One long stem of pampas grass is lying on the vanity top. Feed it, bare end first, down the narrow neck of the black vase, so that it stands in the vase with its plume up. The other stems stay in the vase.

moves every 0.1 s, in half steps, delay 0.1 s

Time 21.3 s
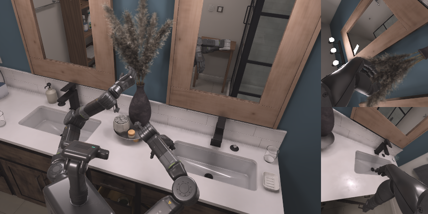C535 R518729475500600500573500568096t515488623i521606624m504606625r487607622l472604602e540694390 L467656541486486598404524489029t515475624i521432626m504432625r488431622l473429609e396716512

hold
hold
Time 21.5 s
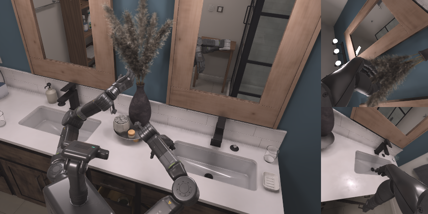C535 R518729475500600500573500568096t515488623i521606624m504606625r487607622l472604602e540694390 L466656540488486598403524492029t515475624i521432626m504432625r488431622l473429609e395716512

L501496496
hold
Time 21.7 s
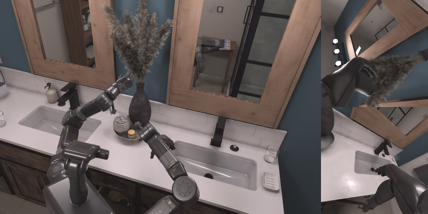C535 R518729475500600500573500568096t515488623i521606624m504606625r487607622l472604602e540694390 L466656540488486598403524491029t515475624i521432626m504432625r488431622l473429609e395716512

hold
hold
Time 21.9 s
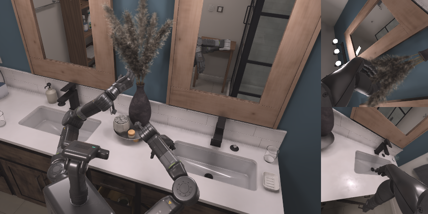C535 R518729475500600500573500568096t515488623i521606624m504606625r487607622l472604602e540694390 L466656539488486598403524491029t515475624i521432626m504432625r488431622l473429609e395716512

hold
hold
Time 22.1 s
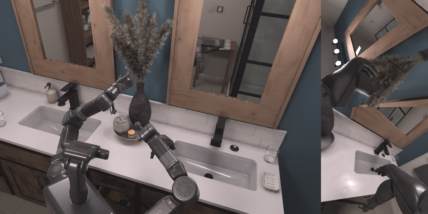C535 R518729475500600500573500568096t515488623i521606624m504606625r487607622l472604602e540694390 L466656539488486598403524491029t515475624i521432626m504432625r488431622l473429609e395716512

hold
hold
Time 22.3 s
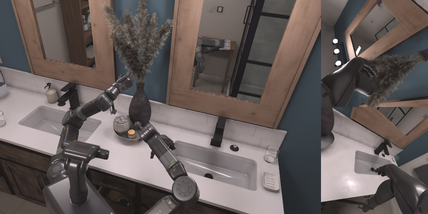C535 R518729475500600500573500568096t515488623i521606624m504606625r487607622l472604602e540694390 L466656539488486598403524491029t515475624i521432626m504432625r488431622l473429609e395716512

hold
hold
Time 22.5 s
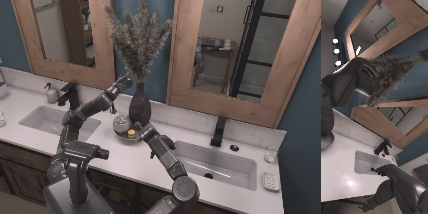C535 R518729475500600500573500568096t515488623i521606624m504606625r487607622l472604602e540694390 L466656539488486598403524491029t515475624i521432626m504432625r488431622l473429609e395716512

done
